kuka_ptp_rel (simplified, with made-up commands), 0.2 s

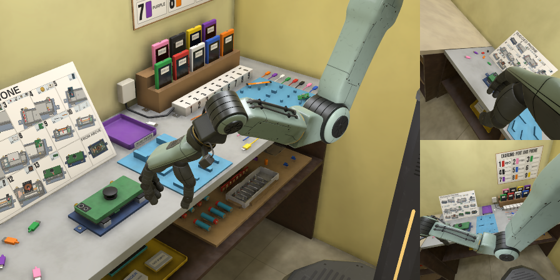R joints -74 20 98 -30 -95 47, 323 527 141, -1 -1 -100, 95 31 -1, 52, tips 20 20 149, 27 90 150, 5 91 150, -16 92 145. Torso joints 682. Camera -282 1248 874, 48 -70 -52, -82 -57 1

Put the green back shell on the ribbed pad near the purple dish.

PTP_REL {A1 5.80, A2 -0.22, A3 -0.21, A4 3.64, A5 4.18, A6 -6.54}
GRIP(48.1)
SET_thumb({thumb_x 0.0, thumb_y -3.8, thumb_z 0.9})
SET_index({index_x 0.0, index_y 2.1, index_z 0.8})
SET_middle({middle_x 0.0, middle_y 1.4, middle_z 1.0})
